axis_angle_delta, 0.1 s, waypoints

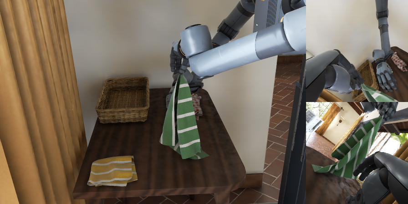R 421 -69 95, 16 55 -82, 22 79 57, 47, tips 17 15 124, 26 78 125, 6 78 125, -15 78 121. L 428 110 343, 15 -42 -90, -3 90 -43, 0, tips 15 -45 124, 24 -51 125, 6 -50 126, -13 -47 121. Base. Camera 538 1063 648, -1 -92 -40, -100 3 -4

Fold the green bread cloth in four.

right position: 0.0 -0.1 -0.1; thumb: -0.1 -0.1 0.0; index: 0.0 0.0 -0.1; middle: 0.0 0.0 -0.1; ring: 0.0 0.0 0.0
left position: 0.1 0.0 0.0; thumb: 0.7 -3.2 -1.6; index: -0.2 2.0 -0.9; middle: 0.0 1.2 -0.6; ring: 0.0 0.0 0.0
base: 0.0 0.0 0.0
